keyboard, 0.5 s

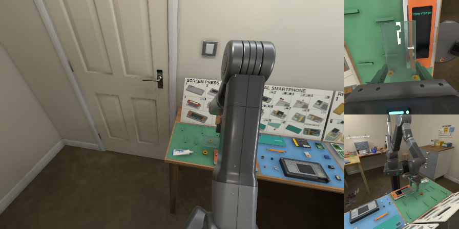R 271 658 579, 0 100 0, -19 0 -98, 75. Base. Camera 726, 0 63 78, 100 0 0

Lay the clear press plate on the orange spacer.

> d55 f1 s67 x10
